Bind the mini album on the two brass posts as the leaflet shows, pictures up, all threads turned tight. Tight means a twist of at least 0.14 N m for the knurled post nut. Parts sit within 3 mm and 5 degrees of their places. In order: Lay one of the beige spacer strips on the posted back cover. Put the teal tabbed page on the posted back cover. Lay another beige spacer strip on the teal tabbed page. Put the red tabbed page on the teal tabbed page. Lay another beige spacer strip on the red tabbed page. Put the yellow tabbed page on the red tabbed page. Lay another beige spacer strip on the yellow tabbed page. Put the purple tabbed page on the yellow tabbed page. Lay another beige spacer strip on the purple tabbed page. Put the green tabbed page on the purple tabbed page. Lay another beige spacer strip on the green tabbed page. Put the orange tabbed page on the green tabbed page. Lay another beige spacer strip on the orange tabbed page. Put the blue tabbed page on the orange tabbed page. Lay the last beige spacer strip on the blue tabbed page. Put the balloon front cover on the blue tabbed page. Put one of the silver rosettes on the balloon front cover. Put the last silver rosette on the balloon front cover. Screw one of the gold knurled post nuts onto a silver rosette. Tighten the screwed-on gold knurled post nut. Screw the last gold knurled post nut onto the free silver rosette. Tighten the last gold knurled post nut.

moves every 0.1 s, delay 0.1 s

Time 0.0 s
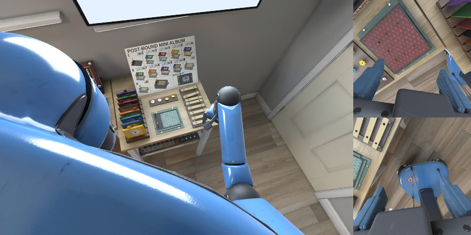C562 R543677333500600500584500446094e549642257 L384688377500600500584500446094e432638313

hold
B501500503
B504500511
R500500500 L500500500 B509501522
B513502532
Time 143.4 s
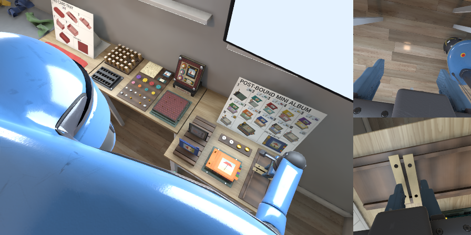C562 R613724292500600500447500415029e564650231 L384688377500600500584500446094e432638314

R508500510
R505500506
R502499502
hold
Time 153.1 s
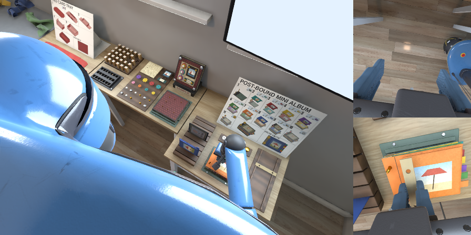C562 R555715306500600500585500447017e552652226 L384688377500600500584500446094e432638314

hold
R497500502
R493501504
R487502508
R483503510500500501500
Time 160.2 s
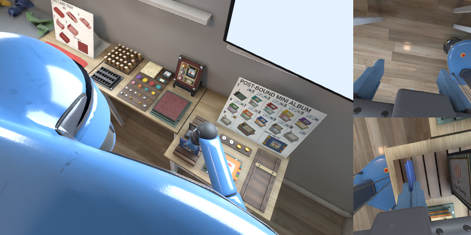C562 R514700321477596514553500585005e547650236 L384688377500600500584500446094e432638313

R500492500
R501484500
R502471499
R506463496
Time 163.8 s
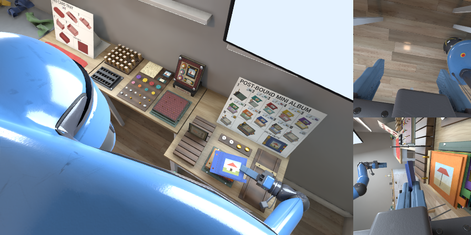C562 R575701293425523563530595501005e557652219 L384688377500600500584500446094e432638314

R510513498497509512500
R506516500497508509500
R501516501498505505500
R498514502
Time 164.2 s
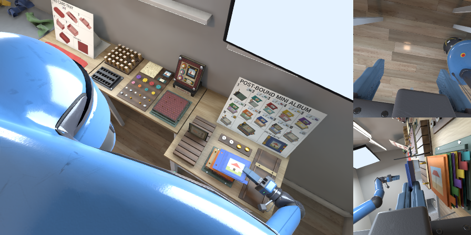C562 R579707293432513573512599494005e562652221 L384688377500600500584500446094e432638314

R497509502
hold
hold
hold
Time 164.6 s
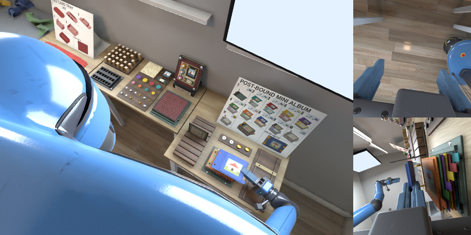C562 R578711293433512573511599493005e564651222 L384688377500600500584500446094e432638313

R495500502
R491500506
R489500507
R489501506
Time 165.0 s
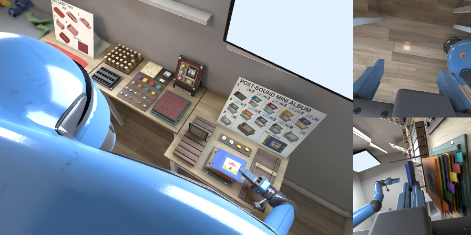C562 R576711295433512573511599493005e563651222 L384688377500600500584500446094e432638314

R493503504501500500500
R498505501
R500507500500500499500
R500507500499500498500
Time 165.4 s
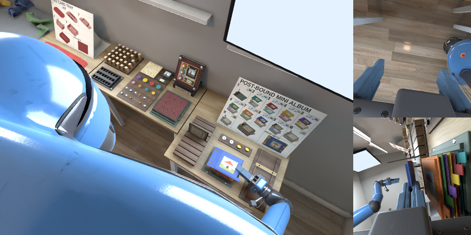C562 R573713296433512573511599494005e563651223 L384688377500600500584500446094e432638314

R500506500498500498500
R500504500498500497500
R499501500498500497500
hold
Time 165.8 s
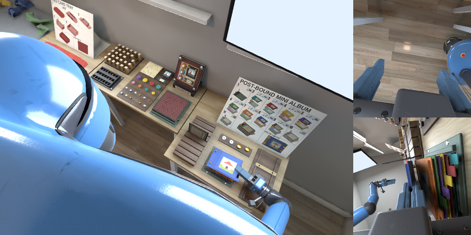C562 R573715297434516573514599491005e563651223 L384688377500600500584500446094e432638313

hold
hold
R501500500500500500525
hold
hold
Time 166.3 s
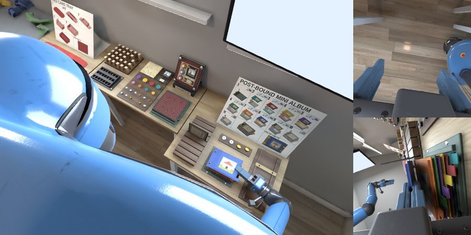C562 R573715297434517573515598491005e561652222 L384688377500600500584500446094e432638314

hold
hold
hold
R501500499
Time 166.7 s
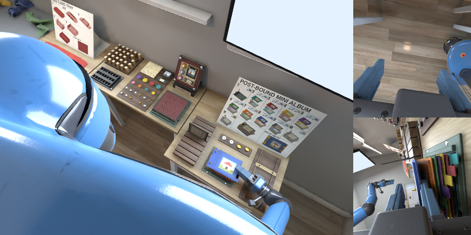C562 R573715297434517573515598491030e562652222 L384688377500600500584500446094e432638314

R504499494
R509497489
R515496483
R520496481499501500500
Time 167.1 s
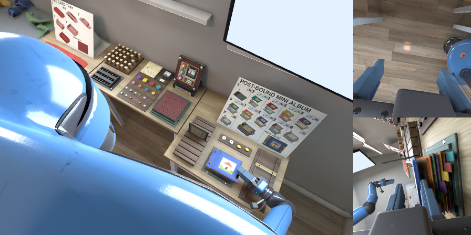C562 R576715293434517573515598490030e562652222 L384688377500600500584500446094e432638313

R519498489494504500500
R515501498489508500500
R512504503487510499500
R512504505486510499500
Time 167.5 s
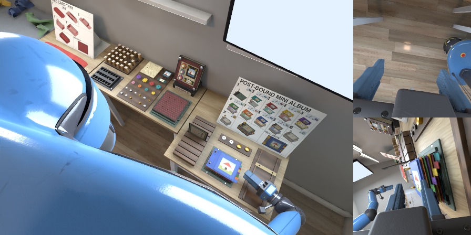C562 R583714289441526576514597478030e560652220 L384688377500600500584500446094e431638314

R513504506485511499500
R513504506485511499500
R513504505486511499500
R513504504486511499500
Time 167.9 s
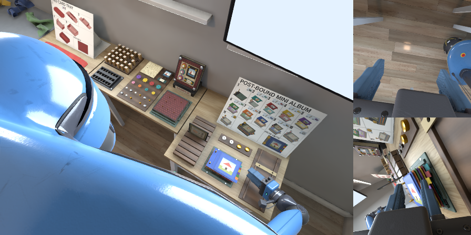C562 R589716292453544577510589455030e554652217 L384688377500600500584500446094e432638314

R513504503485511499500
R513504504485511499500
R513504504486511499500
R513504503486511499500
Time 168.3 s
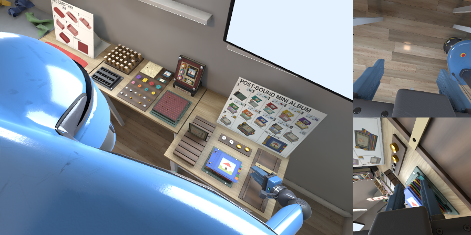C562 R595718294467562571502576435030e550652215 L384688377500600500584500446094e432638314

R513504503485511499500
R512504503485511499500
R513504502486511499500
R513503502486511499500
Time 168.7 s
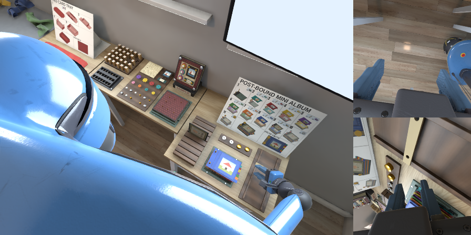C562 R601720295479577560490560420030e550652215 L384688377500600500584500446094e432638314

R512503502485510499500
R512503502485510499500
R512503502486511499500
R512503502486511499500
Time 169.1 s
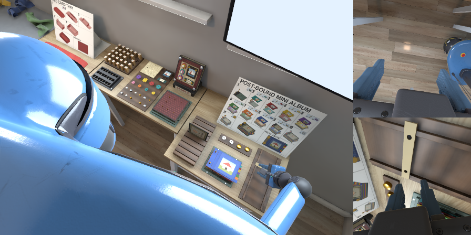C562 R606722296489589544477541412030e554652218 L384688377500600500584500446094e432638314

R512503501485511499500
R512502501485511499500
R512502501485511499500
R511502501485510499500
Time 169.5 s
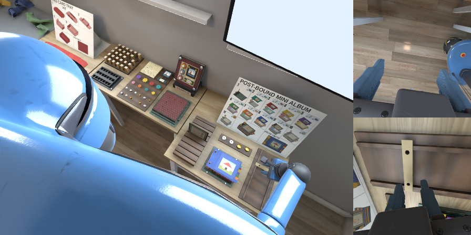C562 R612723296496597524462521410030e559652224 L384688377500600500584500446094e432638314

R511501501486510499500
R510501501487509499500
R507501501490507500500
R504500501494504500500
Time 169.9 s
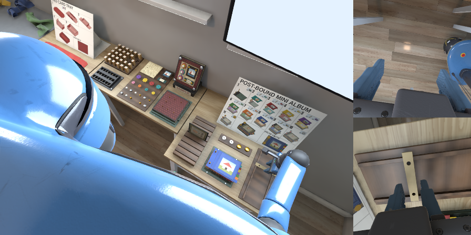C562 R616724297499600504450503414030e566650233 L384688377500600500584500446094e432638313

hold
hold
R500499499500501500500
hold
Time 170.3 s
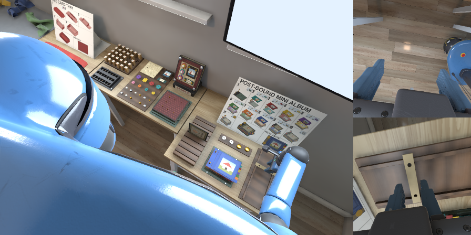C562 R617724297499600501447500415030e568649236 L384688377500600500584500446094e432638314

hold
R500500500500499500496
hold
R500501500
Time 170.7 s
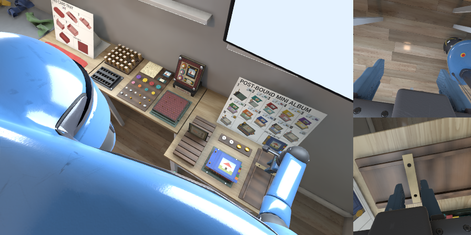C562 R617724297499600500447500415030e568649236 L384688377500600500584500446094e432638313

R500508500
R500514499500500499500
R500515499
R500514500
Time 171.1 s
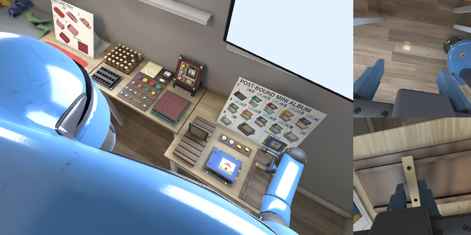C562 R617728297500600500447500415026e569648237 L384688377500600500584500446094e432638314

R500508500
R500502500
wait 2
R500500500500500500474
R500500500
hold
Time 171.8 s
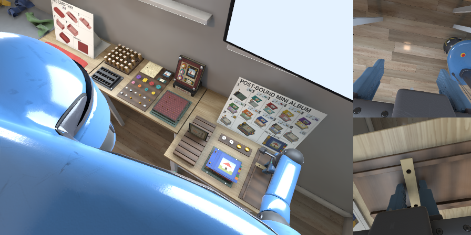C562 R617731297500600500447500415026e569648238 L384688377500600500584500446094e432638314

hold
hold
hold
R500496500
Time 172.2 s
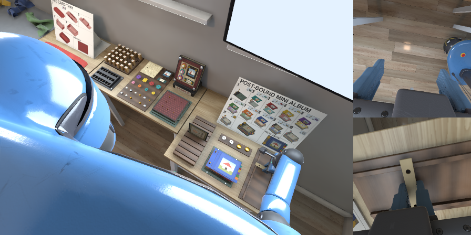C562 R617731297500600500447500415017e569648238 L384688377500600500584500446094e432638313

R499489500
R494485500500496500500
R485485501500489500500
R478486503500484500500
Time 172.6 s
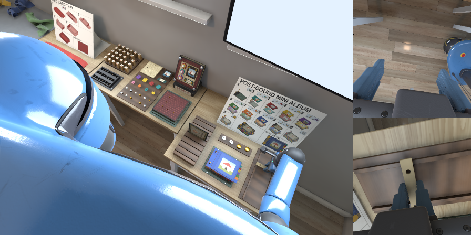C562 R616727297500600500449500414017e568649236 L384688377500600500584500446094e432638313

R475486504500483500500
R475487504500482500500
R475488503499482501500
R476490503499482501500
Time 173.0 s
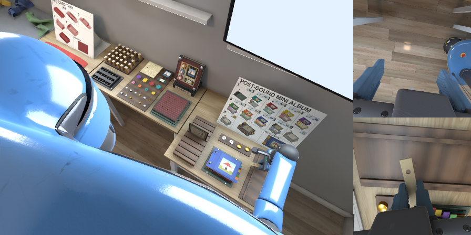C562 R606721299501600501473501404017e562650232 L384688377500600500584500446094e432638314

R476492504500482500500
R475494504500482500500
R475496503500482501500
R475498503500482501500
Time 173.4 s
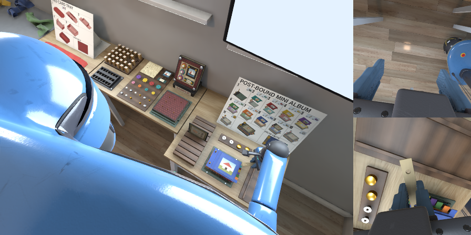C562 R595717300501600500501500400017e559651229 L384688377500600500584500446094e432638314

R475499504500482500500
R475499504500482500500
R475498503500482501500
R476498503500482501500
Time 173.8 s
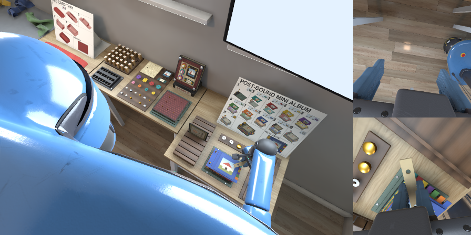C562 R584716302501600500529500404017e556651227 L384688377500600500584500446094e432638314

R476499503500482500500
R475499504500482500500
R475498504500482501500
R475498503500482501500
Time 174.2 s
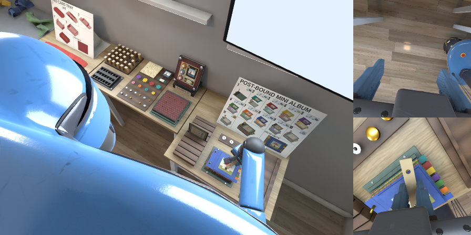C562 R573716304501600500554499416017e554652226 L384688377500600500584500446094e432638314

R475499503500482500500
R476499503500482500500
R477498503500483501500
R481498503500487501500
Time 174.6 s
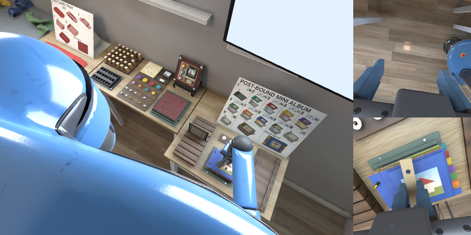C562 R562715305501600500575499434017e553652226 L384688377500600500584500446094e432638314

R488499502500491500500
R493500501500495500500
hold
hold
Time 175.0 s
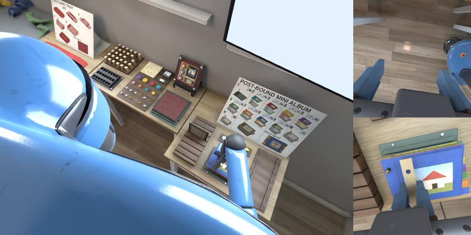C562 R555715306500600500585500447017e553652226 L384688377500600500584500446094e432638313

hold
R497500502
R492501504
R487502508
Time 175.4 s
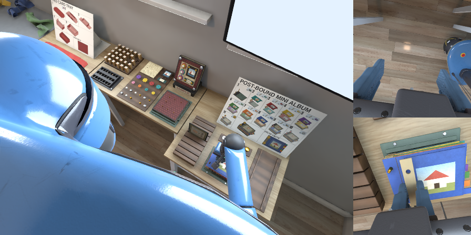C562 R554715307500600500585500447017e552652227 L384688377500600500584500446094e432638314

R484503510500499501500
R486503508
R490503506
R495505503
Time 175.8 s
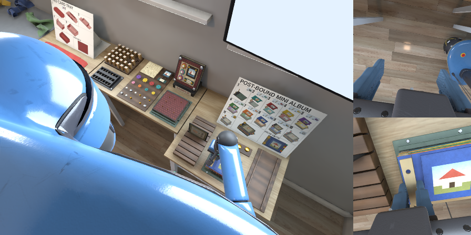C562 R548716310499600499585500447017e552651231 L384688377500600500584500446094e432638313

R499508500
R500510499
R500510500
R500506500
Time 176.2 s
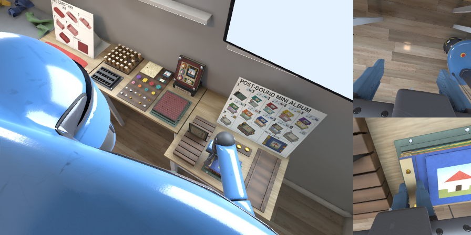C562 R547720311499600499585500447017e551651232 L384688377500600500584500446094e432638314

R500502500
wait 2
R501499500500500500510
R501499500500500500506
R500500500
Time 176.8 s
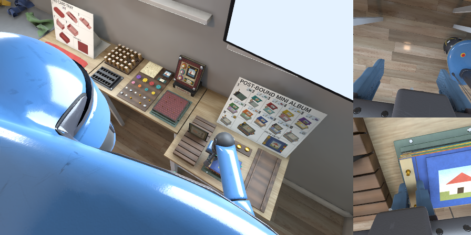C562 R547721311499600499585500447017e551651232 L384688377500600500584500446094e432638314

hold
R500499500
R500492500
R500484500500499500500
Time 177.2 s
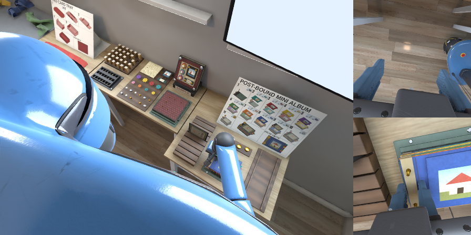C562 R547721311499600499585500447023e551651232 L384688377500600500584500446094e432638314

R499478503501494500500
R498475506503489501500
R498478508503485501500
R498482509503482500500
